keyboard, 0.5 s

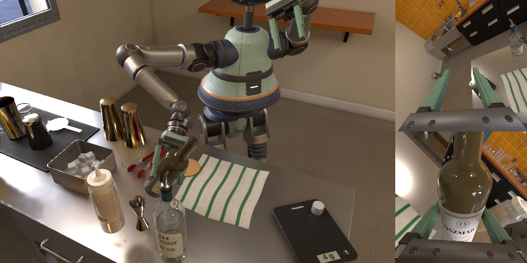R -103 667 645, -16 46 -87, -89 -45 -7, 76. L 223 291 740, 1 47 -88, -78 56 29, 52. Camera 821, -1 61 79, 100 2 0

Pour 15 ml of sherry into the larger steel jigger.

R> a89 r4 w41 i3 e17 j8 x10
